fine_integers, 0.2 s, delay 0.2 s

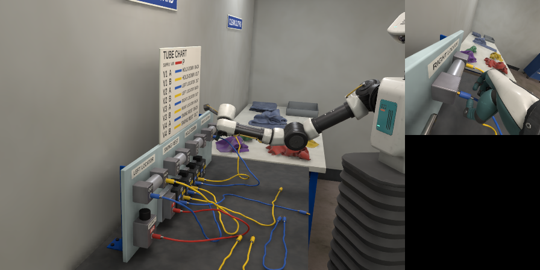R 518 -579 1036, 19 -32 -93, -55 -81 17, 14, tips 19 26 107, 17 66 107, 6 44 74, -10 40 65, -22 39 59. Base. Camera 875 1065 1510, -16 -95 -26, -99 15 3
51844,-57888,103621,27351,-7979,4059,1382,1910,2576,10668,1746,6560,10733,622,4356,7397,-1001,3954,6549,-2152,3890,5886,0,0,0

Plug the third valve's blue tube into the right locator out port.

51644,-57819,103568,27349,-7995,4046,964,1704,2990,10663,1742,6534,10738,578,4375,7346,-1003,3948,6586,-2133,3907,5875,7,-11,-3
